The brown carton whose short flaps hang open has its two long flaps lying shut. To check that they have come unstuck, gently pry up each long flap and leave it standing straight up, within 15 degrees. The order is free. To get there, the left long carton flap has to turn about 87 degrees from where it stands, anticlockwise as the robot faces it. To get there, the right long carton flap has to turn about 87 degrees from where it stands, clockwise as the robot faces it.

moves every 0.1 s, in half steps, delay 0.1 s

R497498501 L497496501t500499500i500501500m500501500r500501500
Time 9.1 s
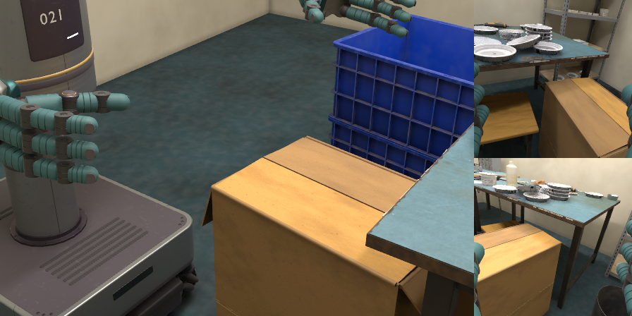C529 R444609477600507496497486401202t500381732i537616735m500616735r463616735e315503455 L569610616536507407408488464201t500620732i537383734m500383734r463383734e499502721

R501498503502500501500t500506500i500494500m500494500r500494500 L497498498502500501500t500494500i500506500m500506500r500506500
R503502507505500503500t500511500i500489500m500489500r500489500 L495502497502502504500t500488500i500512500m500512500r500512500
R510510514510500506500t500511500i500489500m500489500r500489500 L494510491505504508500t500489500i500512500m500512500r500512500
R518520521516500512500t500509499i500489499m500489499r500489499 L490520486509508512500t500491500i500511500m500511500r500511500
R528528531519500514500t500507499i500489499m500489499r500489499 L484530476511510516500t500493500i500511500m500511500r500511500
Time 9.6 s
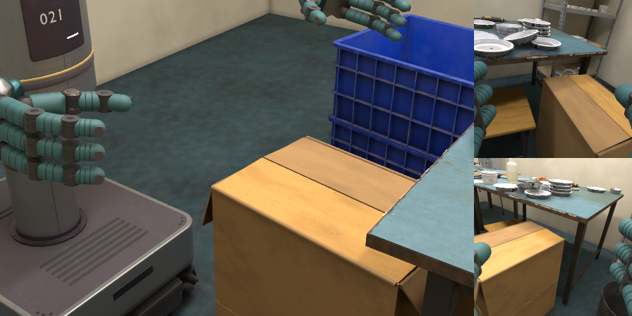C529 R447612480599512497498493400181t500394732i537602735m500602735r463602735e318503454 L568613615533512406407484466179t500606732i537398735m500398735r463398735e501500719

R534536540521502515500t500506500i500489500m500489500r500489500 L480538468513510517500t500494500i500511500m500511500r500511500
R539546548521502515500t500507500i500488500m500488500r500488500 L476548464513508517500t500494500i500511500m500511500r500511500
R543552553518500516500t500508500i500487500m500487500r500487500 L473554460514508516500t500493500i500511500m500511500r500511500
R546554555520500517500t500508500i500488500m500488500r500488500 L473556457516510517500t500492500i500511500m500511500r500511500
R549556554520500517500t500509499i500488500m500488500r500488500 L473556457516510517500t500491499i500511500m500511500r500511500
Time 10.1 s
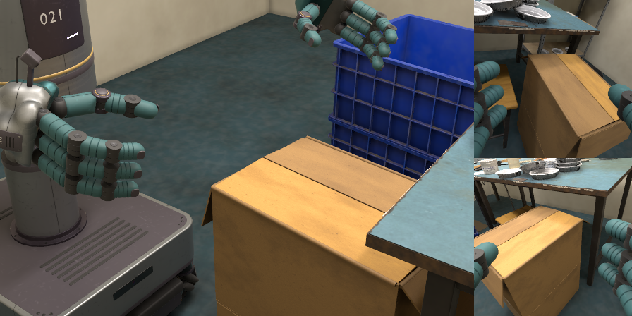C529 R458625492597524500497512401150t500404732i537583734m500583734r463583734e329510452 L562627605521526406408472471152t500596733i537416735m500416735r463416735e507501709

R547556553520500517500t500509499i500487500m500487500r500487500 L474556458514508518500t500491499i500512500m500512500r500512500
R547556553520500517500t500510499i500488500m500488500r500488500e556534497 L473558460514508518500t500490499i500512500m500512500r500512500
R547556550520500517500t500511500i500495500m500495500r500495500 L473556457514510516500t500490500i500512500m500512500r500512500
R548556548520500517500t500512500i500495500m500495500r500495500 L474556458514510516500t500489500i500505500m500505500r500505500
R548558548520500517500t500512500i500495500m500495500r500495500 L475558456516508517500t500489500i500504500m500504500r500504500
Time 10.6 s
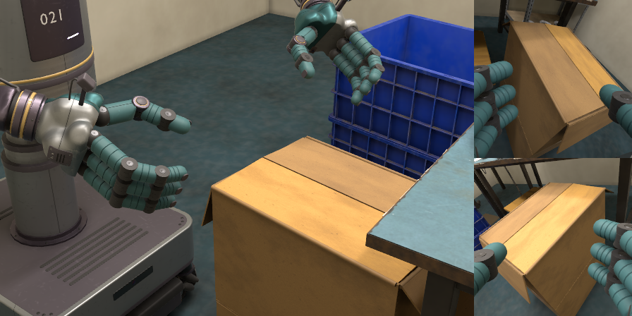C529 R471641506593536505494530405122t500419732i537569734m500569734r463569734e344521452 L555643594508538408411461476121t500582732i537433735m500433735r463433735e513506696

R549558547522500518500t500512500i500496500m500496500r500496500 L475558456516508517500t500488500
R546558543522500518500t500500501i500499500m500499500r500499500e567528509 L475556456516510517500t500489500
R547556539519500519500t500507500i500495500m500495500r500495500e564528511 L476552459514510516500t500495500i500505500m500505500r500505500
R542552535519500519500t500503500i500499500m500499500r500499500 L479548461514508516500t500499500i500501500m500501500r500501500
R536546529520500517500t500504500 L481544467517508515500t500497500i500501500m500501500r500501500
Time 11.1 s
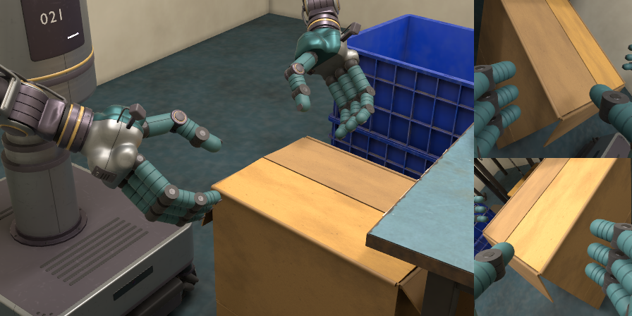C529 R484658517587548514488547412105t500430732i537563734m500563734r463563734e359531455 L549659584494548413417449478105t500570732i537437735m500437735r463437735e519513679

R531538522520500517500t500505500i500499500m500499500r500499500 L484536469517508515500i500499500m500499500r500499500
R527532517520500517500t500502500i500501500m500501500r500501500e537510509 L489528472514508516500i500499500m500499500r500499500
R523526512518502516500e525508506 L489524479512508515500t500499500
R516522508515500514500 L492518483511508512500
R510514506510500511500 L494512487511506509500
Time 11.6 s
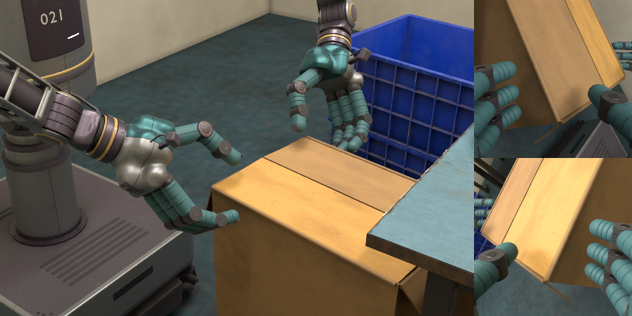C529 R491668523580555523480560422104t500432732i537564734m500564734r463564734e365535457 L546668577479555419423440478103t500568732i537436735m500436735r463436735e522518663

R506506501507500507500 L496506491508504505500
R502502501 L498502496503502502500
hold
L497496501
hold
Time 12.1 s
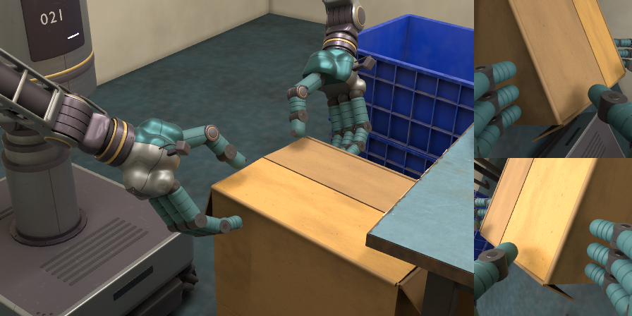C529 R492669523578557525478562424104t500432732i537564734m500564734r463564734e366535457 L545669576476557422425438478103t500568732i537436735m500436735r463436735e522518659

L498496499
hold
hold
R497494501 L497494501
hold
hold
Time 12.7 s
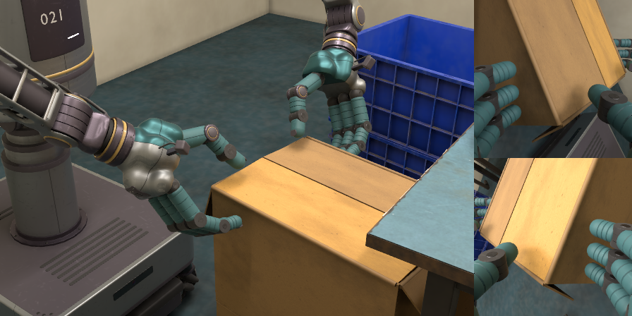C529 R492669523578557524478562424104t500432732i537564734m500564734r463564734e366535457 L545669576476557422425438478103t500568732i537436735m500436735r463436735e522518659

hold
R511498512 L485496486
R523498524 L474498474
R532498532e548508513 L467498465
R530498531e548504513 L470496469
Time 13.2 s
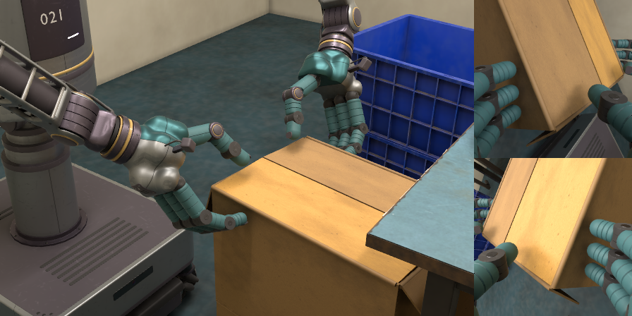C529 R496669527578557525479562424104t500432732i537564734m500564734r463564734e372536458 L541669572476557422425438477104t500568732i537436735m500436735r463435735e522517658

R527496529e544502513 L471494470
R528492531503500499500e536508513 L466494467
R528494531504498498500r500495501e521518511 L469496467i500504500m500505500r500506500
R525496532i500495501m500494501r500492501e505528508 L468498468494504506500i500507500m500508500r500509500
R519494530506492494500i500494501m500492501r500490501e483540504 L466496472i500509500m500510500r500511500
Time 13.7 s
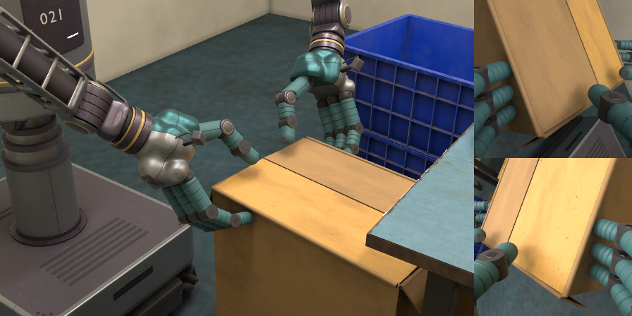C529 R499669528577561520473559423110t500432732i537570734m500571734r463572734e384530461 L539669570481561423423442473112t500568732i537428734m500427734r463427734e522512658

R513492529508490491500i500492501m500490501r500489501e463548498 L461494476490504508500i500511501m500512501r500514501
R504492528511486490500i500491501m500489501r500487501e443554493 L446494481489500510500i500513501m500514501r500516501
R494492529510482492500i500489501m500488501r500486501e427554488 L431496485491498511500i500516500m500517500r500518500
R482494529510480492500i500488500m500487501r500485501e416560488 L418496491490494513500i500518499m500520500r500521500
R478492531512480491500i500487500m500486500r500484500e404566487 L414496491490492513500i500520499m500522500r500523500
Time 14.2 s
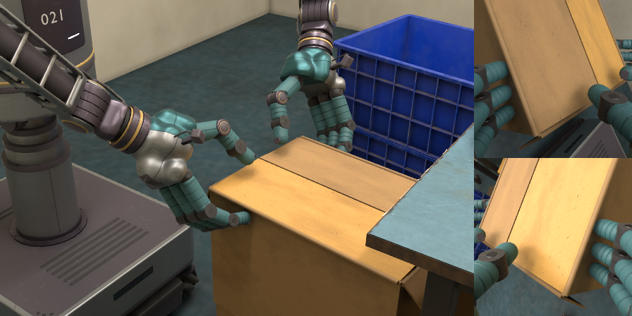C529 R495669528575561524478557421110t500432732i537570735m500570735r463571735e380529459 L532669572487562423424444468112t500567732i537427734m500427735r463427734e522509666

R481492535512480491500i500487500m500485500r500483500e400572490 L418494489488494511500i500521499m500522499r500523499e495530527
R484492537511482493500i500487500m500484500r500482500e403576494 L426492482488496511500i500521499m500522499r500523499
R491492537511484493500i500487499r500481500e409578498 L441492477488498511500i500521499m500522499r500523499
R501492540i500487499m500484500r500481500 L455490474i500520499m500521499r500522499
R509492543512490491500m500484499r500480499 L467490470488506509500i500520499m500521498r500522498
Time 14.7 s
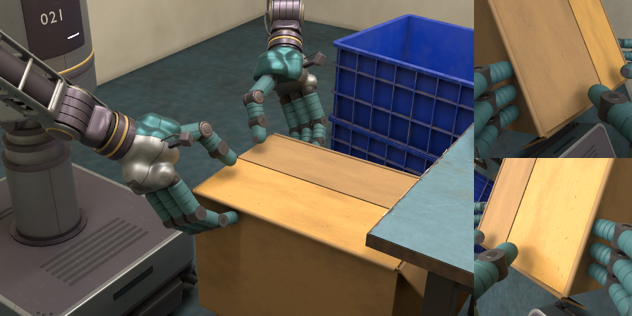C529 R489669527573562530485557420107t500432732i537566735m500567735r463568735e371529457 L522670575493562422428443461106t500568732i537433734m500433735r463433735e519510678

Ri500488499m500484499
Ri500488499r500480499 L472488469m500521498r500522498
Li500519499
Rm500484499r500480499 L472488469r500522498
R514488553512494491500 L477488469489510507500i500519499
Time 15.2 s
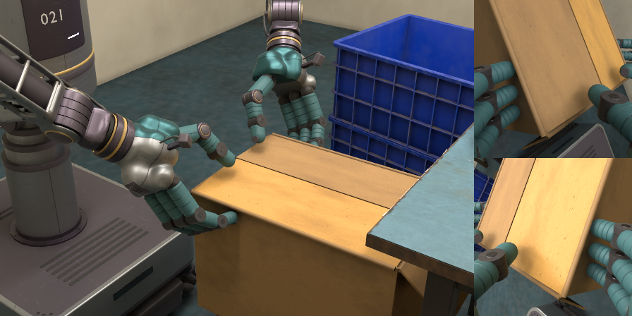C529 R489670526573562530485557419105t500432732i537565735m500566735r463567734e370530457 L522670576493562422428442461105t500568732i537435734m500434734r463434735e519511678

R515488556512498491500r500479499 L480488471489512507500i500519499m500520499r500522498
R515488559512498491500 L483488471489512507500
R517488560512498491500 L484486469490512505500
Rm500483499r500478499
Rr500477499 L480486464490510505500i500516499r500518498
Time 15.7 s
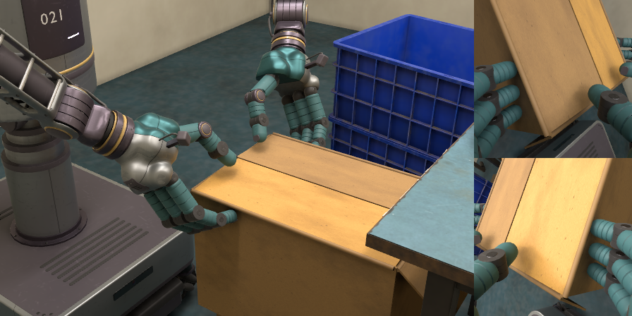C529 R489670528574562527482557419106t500432732i537564734m500566735r463568734e374529457 L523670577490562422428442463102t500568732i537437734m500437735r463438735e520510675

R514488549 L477486462m500517498r500517498
Rr500476499 Li500515499m500516498
R514488546m500482498 L477486465r500516498
R508488533r500475499 L490486475i500514499
R498488515 L503486488m500515499r500515499
R484488492i500491499r500475498e375576493 L518486509m500514499r500514499
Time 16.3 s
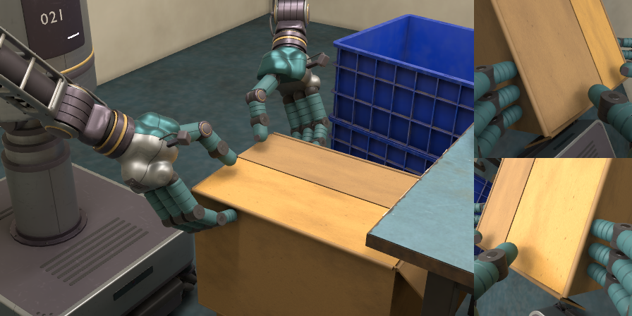C529 R488670528574561528483557420103t500432732i537562734m500563734r463566735e370530457 L524670577489561422428441464100t500568732i537439734m500439734r463440734e520510674

R471488475e354580496 L525488528i500509500m500510499r500510499
R470492477i500503500m500494500r500484498 L515488528495502504500i500503500m500504499r500504499
R476494482i500508501m500509502r500499500 L501484522497496508500i500491501m500491501r500491501
R472492485i500509501m500514502r500516502 L483472513499486513500i500488501m500486502r500486502
R461490476m500513501r500520502 L474462515499480516500i500489500m500488501r500487501
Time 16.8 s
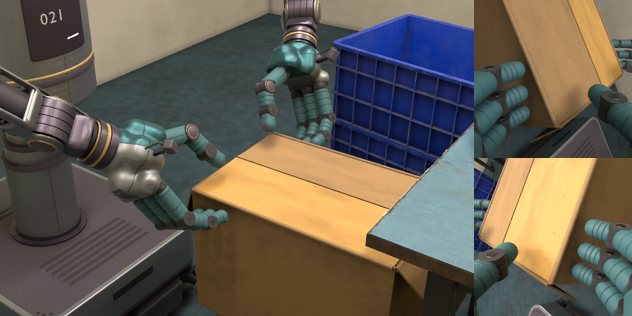C529 R483668522575558533486561422094t500432732i537561734m500555734r463545733e348538456 L527667582486558419431436466094t500568732i537444734m500445734r463445734e520509675

R456488475r500516501 L470456514500482514500m500493500
R460490477e405540516 L470460514500488512500i500497500
R464492478e429524512 L474464512499490509500
R465492476e467492500 L475464510499490509500
R450488471e506436483 L460448508499486513500
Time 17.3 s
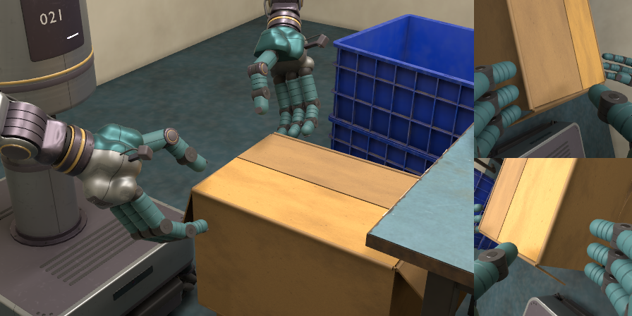C529 R472667514575558533487562422104t500432732i537564735m500564735r463564735e330541457 L520657586492557419444430456104t500568732i537436735m500435735r463436735e518499684

R428482457e531394472 L441430508500482519500
R410480444 L422424496500480519500
R407480442 L414430479500478519500
R411480447 L415450454499478521500e493490512
R416478450 L421472434498478522500
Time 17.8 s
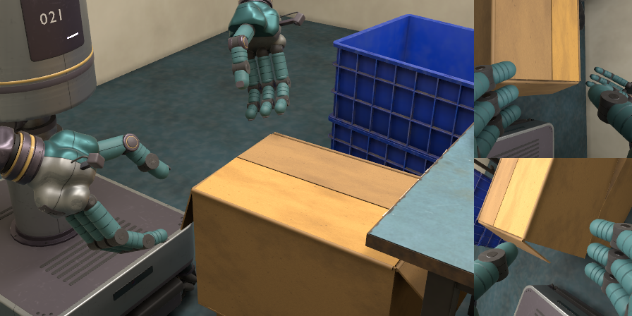C529 R452663502576557532486562423104t500432732i537564735m500564735r463564735e330518453 L503641584499559419465424445104t500568732i537435735m500435735r463435735e513487693

R421478456 L431496417498480522500
R429476463 L442512415499480521500
R438476471 L456520419500478519500
R447476479 L464522428500476519500
R458476488 L473522438502476520500
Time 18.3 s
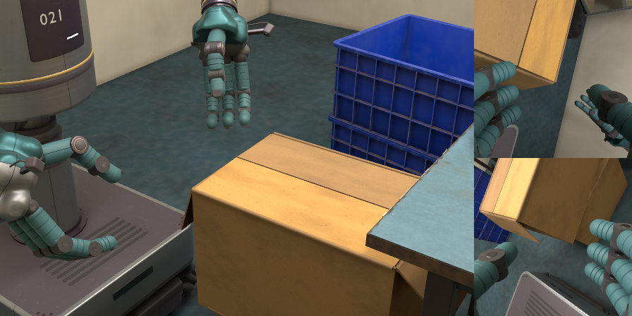C529 R433658492575557533486562423104t500432732i537564735m500564735r463564735e325505453 L488643564505559420492420441104t500568732i537435735m500435735r463435735e519499680

R468478494 L478520449502478520500e514544447
R479482499 L483518459501480517500e510540461
R488486504 L487514468502480515500e508532468
R495490504 L492508479502484513500e505520473
L496504488500490507500e504510482
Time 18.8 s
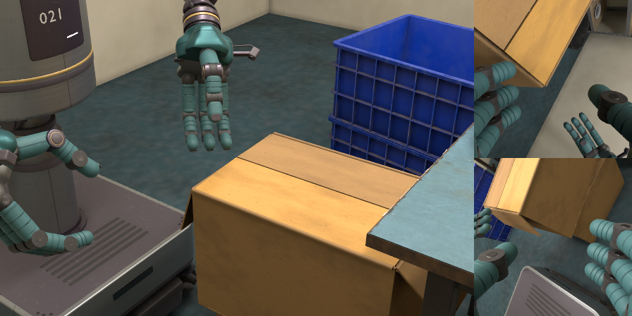C529 R427654491575557533487562423104t500432732i537564735m500564735r463564735e323500454 L484649552511562422517422440104t500568732i537435735m500435735r463435735e521509670

R500494500 L497498493501496503500e501506487
hold
hold
hold
hold
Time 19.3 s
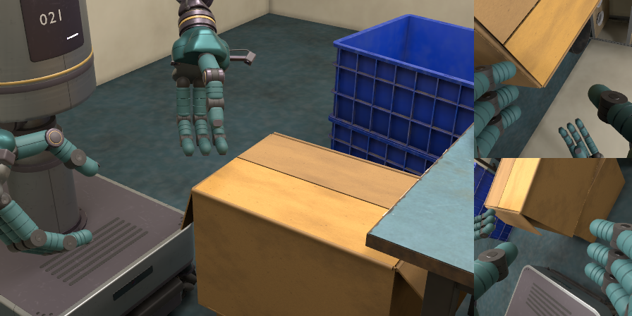C529 R427654491575557533487562423104t500432732i537564735m500564735r463564735e323500454 L483649550512562423521422441104t500568732i537435735m500435735r463435735e521509668

hold
L501498503
R501496503 L502498504
hold
R501496503
L499496502
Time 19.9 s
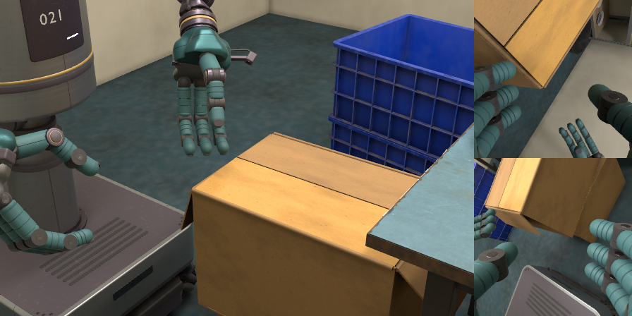C529 R427654491575557533487562423104t500432732i537564735m500564735r463564735e323500454 L484649551512562423521422441104t500568732i537435735m500435735r463435735e521509669

hold
L499498502
L501502498
L502506497
L503506495
L502506497
L504506498
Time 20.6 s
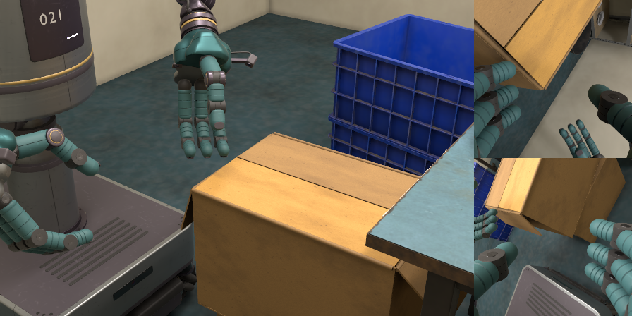C529 R427654491575557533487562423104t500432732i537564735m500564735r463564735e323500454 L484651550512562422521422441104t500568732i537435735m500435735r463435735e521511668

L503506499
L501506498
L499506497
L499508497
L498508499
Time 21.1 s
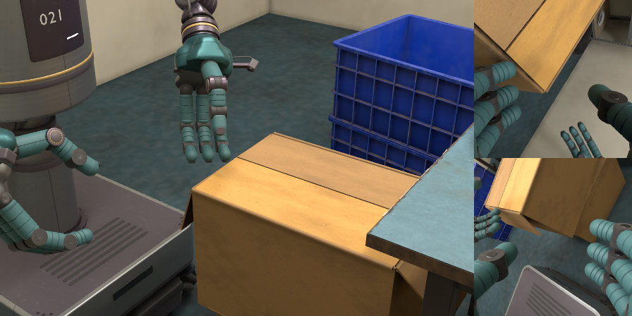C529 R427654491575557533487562423104t500432732i537564735m500564735r463564735e323500454 L485653549512562422521422441104t500568732i537435735m500435735r463435735e521513666

L498508499
L501506498
L499496502
L502492501i500496501
hold
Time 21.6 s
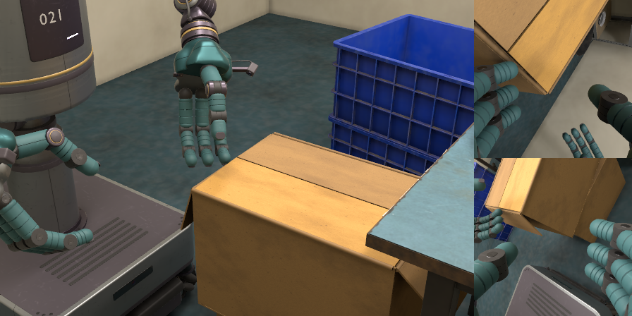C529 R427654491575557533487562423104t500432732i537564735m500564735r463564735e323500454 L485655549512563423521423440104t500568732i537437735m500435735r463435735e522513665

Li500498500
L499498502
hold
hold
L499492502
L502490501
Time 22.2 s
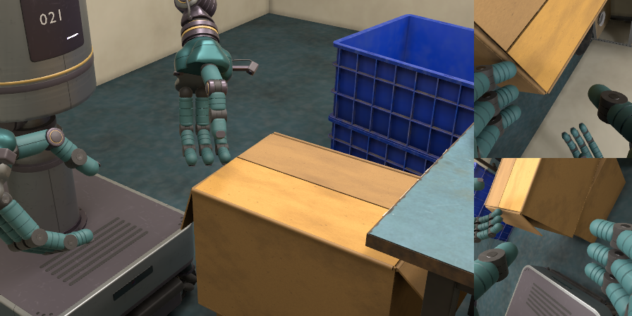C529 R427654491575557533487562423104t500432732i537564735m500564735r463564735e323500454 L485654548512562423521422441104t500568732i537435735m500435735r463435735e522513666

L508492495
L511496493i500501500
L509496494
hold
L500492500i500501500
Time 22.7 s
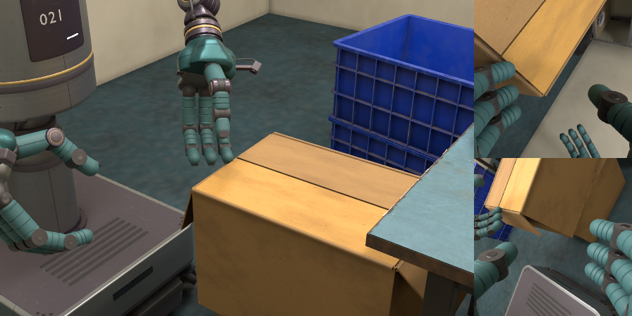C529 R427654491575557533487562423104t500432732i537564735m500564735r463564735e323500454 L486653547511562423521423441104t500568732i537434735m500435735r463435735e522512665

L500490500
L500484500498500496500
L497478501496500495500i500502500
L496470500494500494500
L493462496494498494500i500503500e501492503
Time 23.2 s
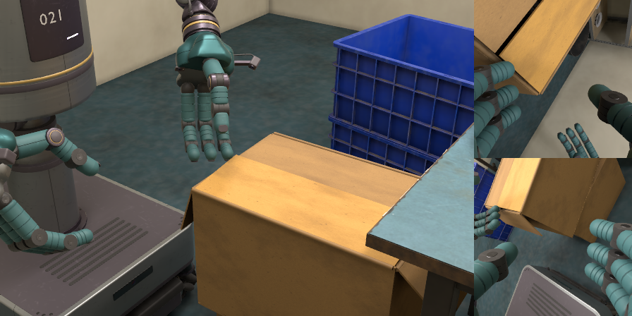C529 R427654491575557533487562423104t500432732i537564735m500564735r463564735e323500454 L486649547513561422520421442104t500568732i537433735m500435735r463435735e522510665

L487452490494498494500i500504500e501488498
Re503504499 L483444482495498492500e501486491
Re503504499 L480440476494498491500e503486480
L474440470493498493500i500505500e503488469
L470440460493498496500e502492463
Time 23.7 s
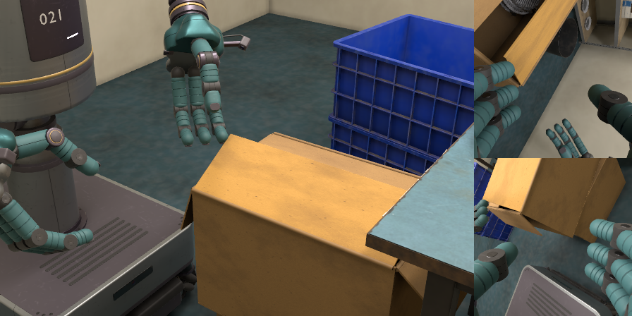C529 R427654491575557533487562423104t500432732i537564735m500564735r463564735e323500454 L481636543518558420517418445104t500568732i537434735m500435735r463435735e522504660

L467444454495498497500
L465452450496498495500i500505500
L465462447495498497500
L465472450495498497500e501518442
L470478453497498498500e497526448
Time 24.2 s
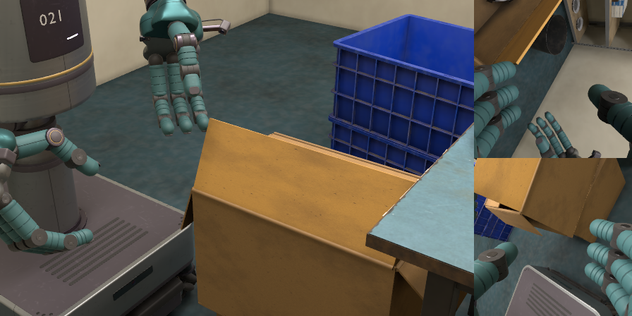C529 R427654491575557533487562423104t500432732i537564735m500564735r463564735e323500454 L472625531522556420517417446104t500568732i537435735m500435735r463435735e522502645

L473484460
L480490468497500498500
L488494478
L487496490
L484498507
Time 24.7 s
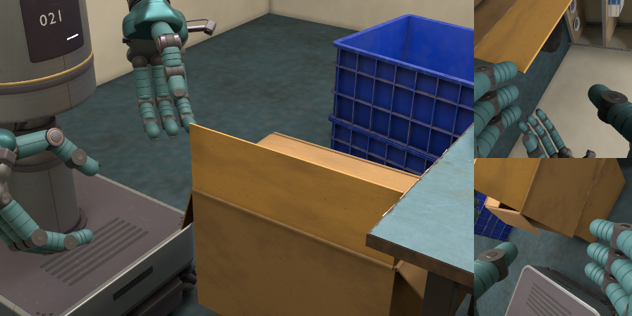C529 R427654491575557533487562423104t500432732i537564735m500564735r463564735e323500454 L468623523523555420517417447104t500568732i537438735m500435735r463435735e522505636

L482502522
L487512536499502502500i500498500
Re503504499 L499522547501502503500i500497500e503518544
Re503506499 L515534556501502506500i500497500e504512561
Re503506499 L529544563501504506500e504504573
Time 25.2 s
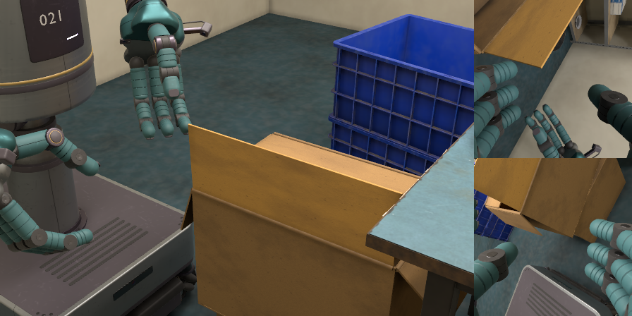C529 R427654491575557533487562423104t500432732i537564735m500564735r463564735e323500454 L466628532522556420518417447104t500568732i537436735m500435735r463435735e522509644

Re503502499 L540550565503504507500e501496578
L546554566504506505500e501490578
L551554565506504506500e498486574
L552552563506504506500
L554548557506504506500
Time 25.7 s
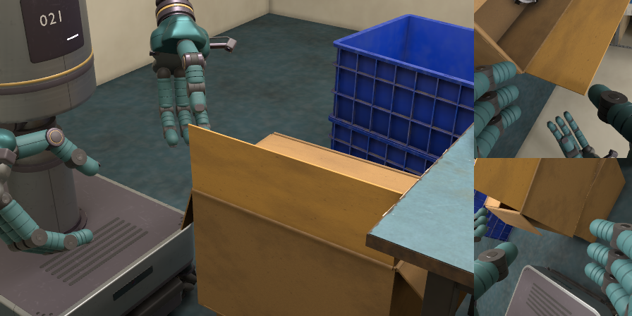C529 R427654491575557533487562423104t500432732i537564735m500564735r463564735e323500454 L478642548516559421520420444104t500568732i537436735m500435735r463435735e522509664

L551544551504504505500
L546536540504504505500e492498542
L538528530e497498531
L529518518e499498513
L520510510504500500500e500496504
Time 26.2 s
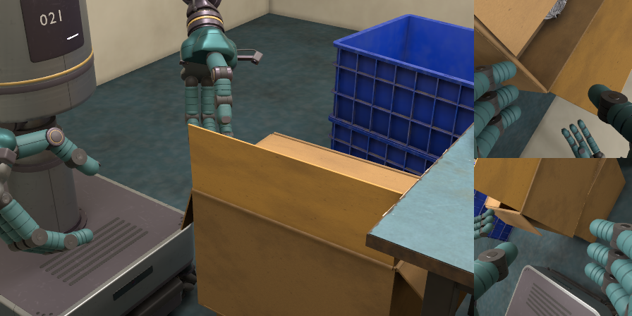C529 R427654491575557533487562423104t500432732i537564735m500564735r463564735e323500454 L489652557512561422521421442104t500568732i537436735m500435735r463435735e520509675

Le499496502
Le503494492
L499498502
hold
hold
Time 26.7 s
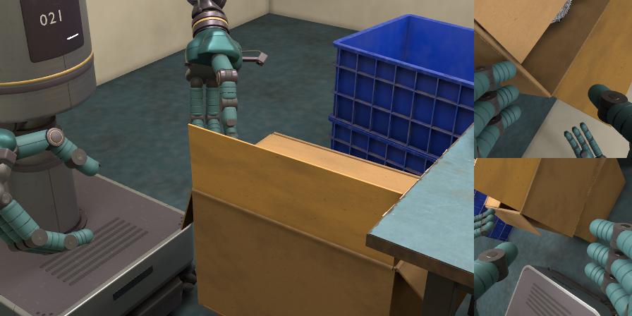C529 R427654491575557533487562423104t500432732i537564735m500564735r463564735e323500454 L490653558511562423521422440104t500568732i537436735m500435735r463435735e520508675

L503500499
L505504496
L511502493
L515498491
L511496493
L504494498
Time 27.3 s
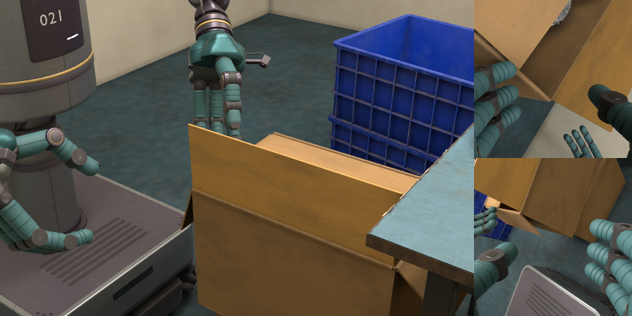C529 R427654491575557533487562423104t500432732i537564735m500564735r463564735e323500454 L493654556511562423521422441104t500568732i537435735m500435735r463435735e520508674

L502492501498500499500
L502490501
L501486503498500496500
L501478503496498495500
L501470506495498492500i500502500
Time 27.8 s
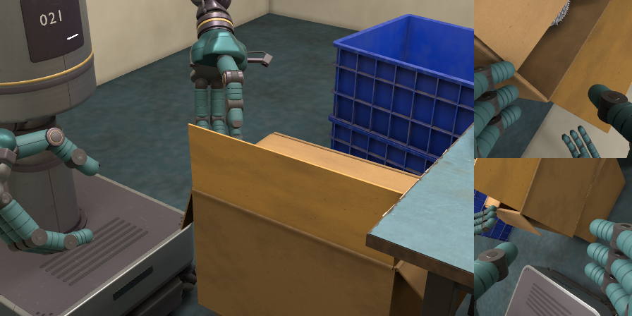C529 R427654491575557533487562423104t500432732i537564735m500564735r463564735e323500454 L493652556512562422521422441104t500568732i537434735m500435735r463435735e520507675

L504460509495498492500i500503500
L507452516495496492500
L512446522495494492500e491474534
L518442528494494491500i500503500e490464543
L524440534494496491500e486458541
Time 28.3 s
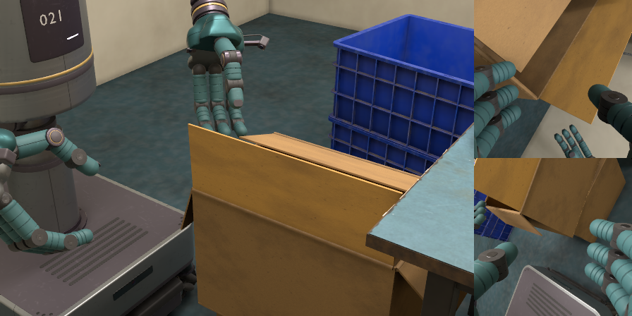C529 R427654491575557533487562423104t500432732i537564735m500564735r463564735e323500454 L494640560519559421519419444104t500568732i537435735m500435735r463435735e518499680

L528442539494496494500e481454545
L534446544496494495500e477454552
L536454548496494495500
L538462549496496495500
L539472548496496495500i500501499
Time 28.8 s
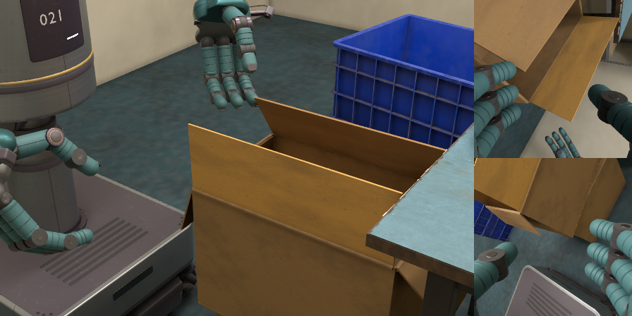C529 R427654491575557533487562423104t500432732i537564735m500564735r463564735e323500454 L502627570525556421520418447104t500568732i537436735m500435735r463435735e513485691

L536480544498496496500
L531486538497496498500
L524490529i500502500e485496531
L517494522e490500524
L510496514499498497500i500503501e495504511
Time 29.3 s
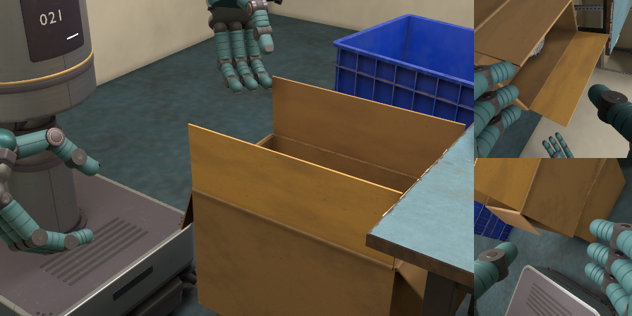C529 R427654491575557533487562423104t500432732i537564735m500564735r463564735e323500454 L510623580527555421521417449104t500568732i537434734m500435735r463435735e508479699

L506498506
L502496501499500497500i500504501
hold
hold
Rt500496500i500504500m500504500r500504500 L491498506t500504500i500499500m500496500r500496500
